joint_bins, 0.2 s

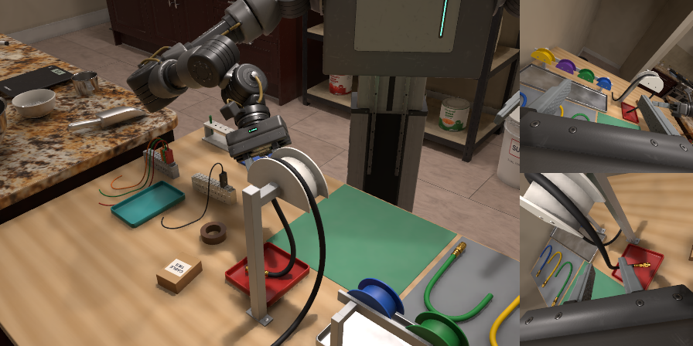R joints 42 52 -35 135 -69 -42 -43, 528 -238 179, 72 35 -60, 17 -92 -34, 39. L joints 34 50 -21 140 -47 -33 -74, 522 183 301, 76 -61 -20, -56 -78 28, 110. Torso joints 780. Camera 1278 -101 706, -82 -17 -55, -18 98 -5

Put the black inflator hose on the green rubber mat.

122 114 127 109 138 120 105 91 127 128 129 126 129 129 126 255 128
